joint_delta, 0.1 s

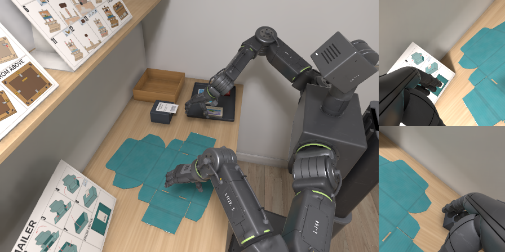R joints 114 34 -114 115 65 -68 89, 519 -77 1048, 0 0 -100, 100 0 0, 81, tips 13 -10 103, 18 89 104, 3 90 105, -11 90 102, -24 88 86. L joints 144 87 -129 135 75 -75 50, 416 313 1099, 0 0 -100, -100 0 0, 81, tips 13 10 103, 18 -89 104, 3 -90 105, -11 -90 102, -24 -88 86. Torso joints 743. Base. Camera 251 719 1763, 26 -68 -69, -93 -37 1

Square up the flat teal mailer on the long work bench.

R500503499500499502498500 L499495500500500501505500 B493526494
